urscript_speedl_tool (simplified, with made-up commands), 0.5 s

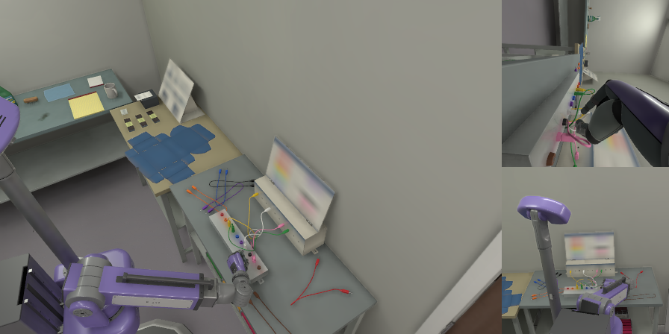R -69 1302 767, 44 57 70, -73 -24 65, 1, tips 16 33 121, 16 61 122, 6 36 86, -8 31 78, -18 32 70. Base. Camera 1392, -2 70 71, 100 3 0

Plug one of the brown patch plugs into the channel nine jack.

speedl(in_tool([0.004, -0.106, -0.080, 0.47, 0.79, 0.99]), a=5)
rq_move(235)
set_thumb([-0.003, -0.025, 0.008])
set_index([-0.006, 0.025, 0.005])
set_middle([0.000, 0.002, 0.008])
set_ring([-0.002, 0.002, 0.006])
set_little([-0.002, 0.002, 0.006])
set_base([0.000, 0.000, 0.000])
